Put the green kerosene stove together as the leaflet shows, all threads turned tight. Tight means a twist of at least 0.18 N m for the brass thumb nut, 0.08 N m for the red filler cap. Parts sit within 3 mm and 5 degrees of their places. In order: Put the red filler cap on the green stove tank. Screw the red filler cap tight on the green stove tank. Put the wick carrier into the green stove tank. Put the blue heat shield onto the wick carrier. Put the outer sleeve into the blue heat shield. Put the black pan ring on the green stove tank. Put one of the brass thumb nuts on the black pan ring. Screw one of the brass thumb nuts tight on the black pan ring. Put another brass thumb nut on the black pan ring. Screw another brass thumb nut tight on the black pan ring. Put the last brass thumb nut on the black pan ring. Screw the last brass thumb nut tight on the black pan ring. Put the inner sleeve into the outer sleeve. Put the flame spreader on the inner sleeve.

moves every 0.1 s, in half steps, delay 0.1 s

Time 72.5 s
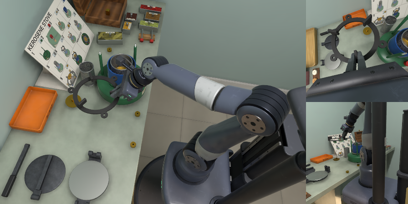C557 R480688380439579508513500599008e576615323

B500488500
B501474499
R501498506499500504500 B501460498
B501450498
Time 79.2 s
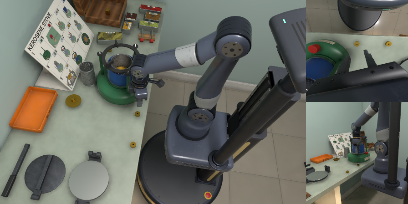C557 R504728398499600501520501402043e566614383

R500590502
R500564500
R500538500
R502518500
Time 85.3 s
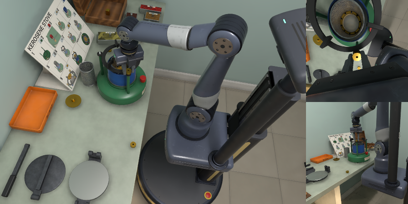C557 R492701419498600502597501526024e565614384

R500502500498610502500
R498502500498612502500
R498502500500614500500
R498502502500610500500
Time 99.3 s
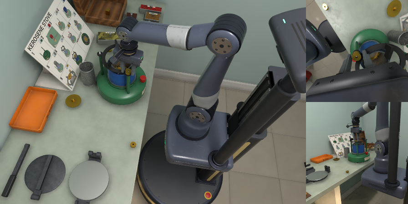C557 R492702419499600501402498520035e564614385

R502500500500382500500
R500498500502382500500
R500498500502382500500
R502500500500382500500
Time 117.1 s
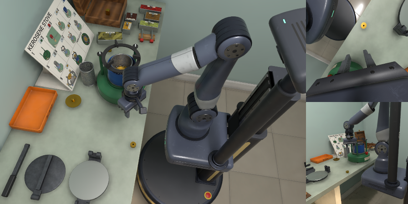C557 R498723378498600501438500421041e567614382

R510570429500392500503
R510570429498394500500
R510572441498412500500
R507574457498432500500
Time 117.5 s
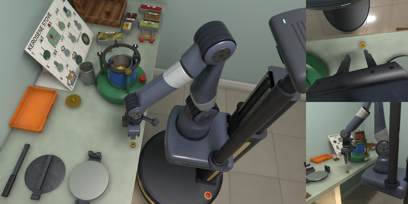C557 R500739362498600501514501401044e555615377

R504556478498464500500
R501538492500486500500
R500516500
hold
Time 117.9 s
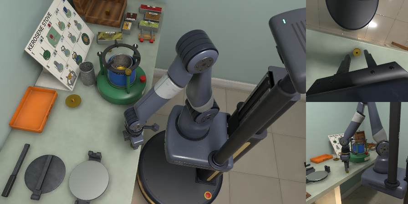C557 R501750357498600501537501407044e542619372

hold
hold
R502512500498502500496
R502526502
R502530502498500500496
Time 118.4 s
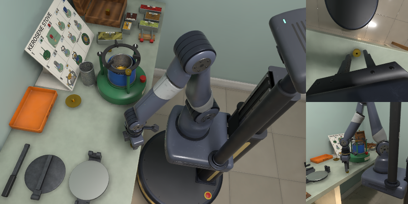C557 R501752357498600500536500407040e541619371

R500526500
R500516500500500500496
hold
R500498502500500502496
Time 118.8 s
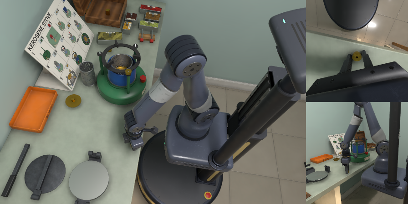C557 R501757357499600499537500407032e535622369

hold
R502498502500500500496
hold
R500500500500500500496
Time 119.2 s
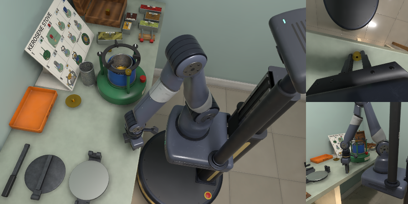C557 R501757357498600500537500407026e535622369

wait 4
R502486500498496500500
R502468500498492500500
R502440502500484500500
R500418502500478500500
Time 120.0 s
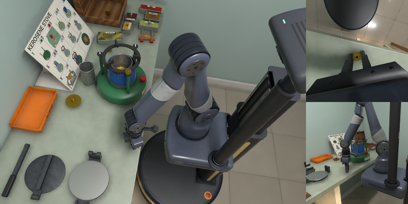C557 R501754357498600499539499408026e538620371

R502400502500474500500
R502392502500470500500
R502390500500470500500
R500392502502470500500
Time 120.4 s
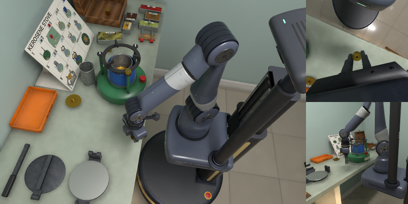C557 R501732357498600499556500417026e559615378

R498390510502468500500
R500396522500466498500
R498410548500462498500
R496428572500460500500
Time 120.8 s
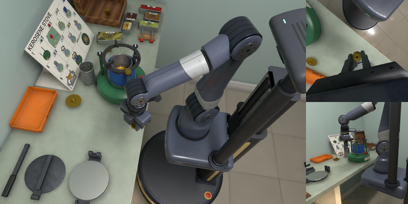C557 R501709360498600499575501433026e575614383

R497450593500462500500
R497468605502464500500
R495478613502464500500
R495482613502466500500
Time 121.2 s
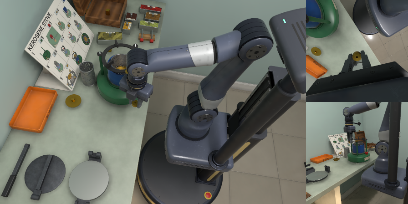C557 R501696379498600499591501458026e583615382

R495484613502466500500
R496484611504466501500
R495484613504466499500
R495484615502466498500
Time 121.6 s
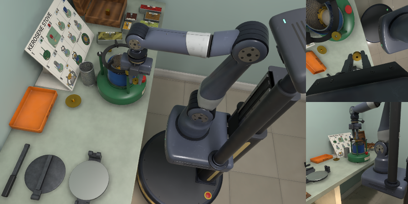C557 R500692402498600499598502482026e580614379

R493484612502466500500
R495484613502466500500
R497484613502466500500
R495484613502466500500
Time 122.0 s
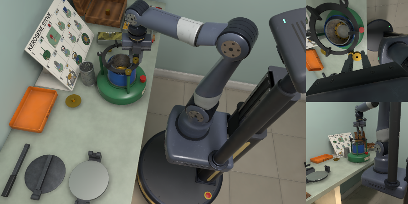C557 R500688427499600500600501509026e570614382

R495484613502466500500
R496490611500466500500
R496514595500468498500
R498536575502470500500
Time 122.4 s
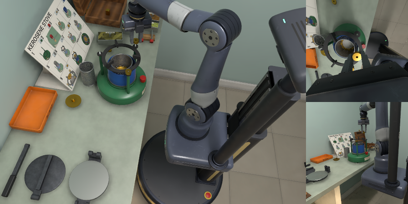C557 R499684450499600500594501534026e559615392

R499542542502478500500
R502534514502488500500
R500520502
hold
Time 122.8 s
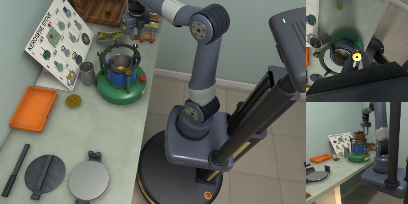C557 R499692461499600501587500549026e554617399

hold
hold
R502506500
R502512498
R502518498
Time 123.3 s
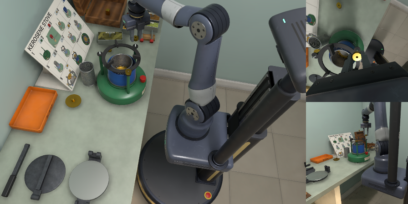C557 R499693461499600501587500549026e554617400

R500522500502500500500
R500524500
R500522500
R500516500
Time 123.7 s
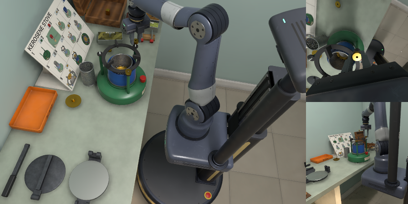C557 R499698461499600502587500549026e554617400

R502512500
R502508500
hold
hold
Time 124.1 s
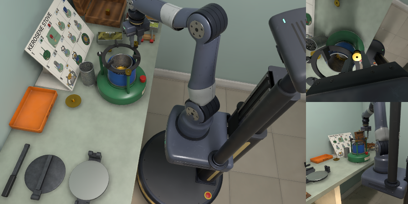C557 R499701461499600502587500549025e553618401

R500500500500546500500
R500500500500592500500
R500500500500610500500
R500500500500610500500
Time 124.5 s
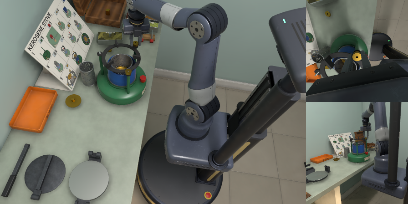C557 R499701461499600502600501507025e553618401

R500500500500608500500
R500500500500610500500
R500500500500612502500
R500500500500610502500
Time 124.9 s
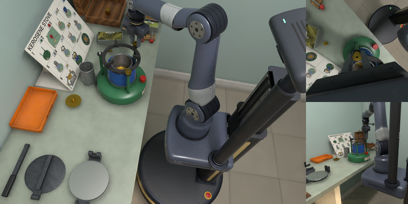C557 R499701461499600502572502430025e553618401

R500500500500608500500
R500500500500610500500
R500500502500610502500
R500500502500610502500
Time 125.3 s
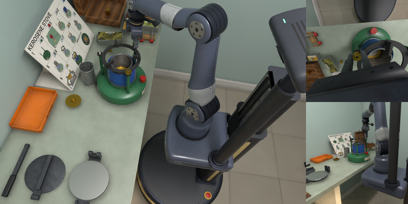C557 R499701461499600502497502400025e553618401

R500500502500610500500
R500500502500610500500
R500500502500610500500
R500500500500610500496
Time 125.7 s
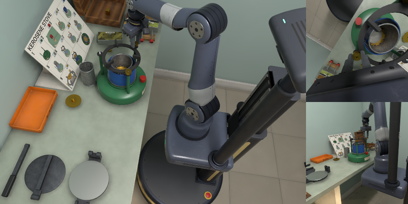C557 R499701461499600502424501435025e553618401

R500500500500610502500
R500500500500610502500
R500500500500612500500
R500500500500610500500
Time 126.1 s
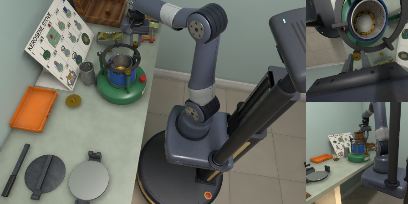C557 R499701461499600501401499514025e553618401

R500500500500608500500
R500500500500610500500
R500500500500612500500
R500500502500610500500
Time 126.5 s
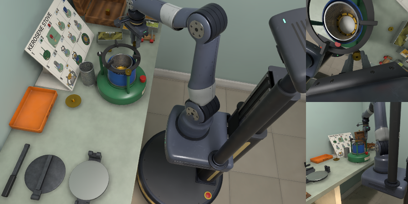C557 R499701461499600501444499583024e553618401

R500500502500610500500
R500500502502610500500
R500500502502608500500
R500500502500604500500
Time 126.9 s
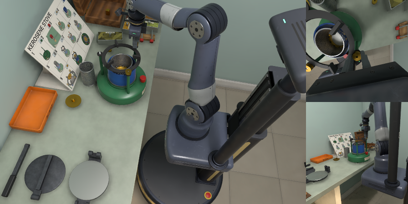C557 R499701461499600501524499597025e553618401

R500500502500564500500
hold
R500500502502504500500
hold
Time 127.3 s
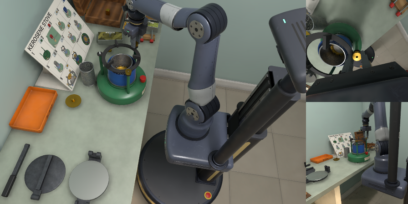C557 R499701461500600501559499581024e553618401

hold
R500500502500448500510
R500500502500398500500
R500500500500380500500
